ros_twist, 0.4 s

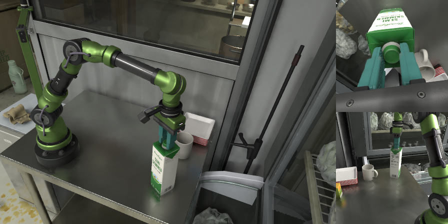R 349 -320 241, 0 0 -100, -29 96 0, 26. Camera 84 -812 782, 37 71 -60, 91 -41 8

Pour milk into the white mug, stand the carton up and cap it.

twist: {linear: {x: -0.001, y: -0.002, z: -0.001}, angular: {x: 0.01, y: 0.00, z: -1.78}}
gripper: {position: 0.019}
